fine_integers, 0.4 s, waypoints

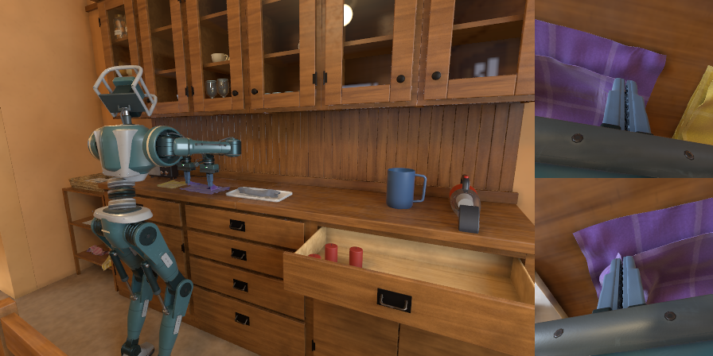R 444 -107 234, 1 0 -100, 2 100 0, 2. L 448 81 234, 0 -1 -100, 3 100 -1, 2. Base. Camera -830 -1259 599, 84 50 -20, 51 -86 -3
44399,-10705,23371,328,31362,70,197,44835,8081,23358,397,31385,-87,185,0,0,0

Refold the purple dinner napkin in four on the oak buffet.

41101,-10547,21501,321,31382,86,291,41510,8243,21499,399,31412,-80,284,-4,7,1
